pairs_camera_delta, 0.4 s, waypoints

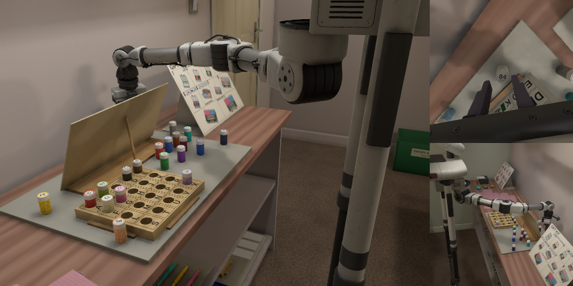R -296 -84 1306, -1 89 45, 87 -22 45, 36. Base. Camera 525, -1 -92 -39

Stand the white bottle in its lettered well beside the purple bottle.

position x=+0 y=+5 z=+9 rotation rx=+0.1 ry=-0.3 rz=+0.0 | base forward=+0 left=+0 turn_left=+0.0
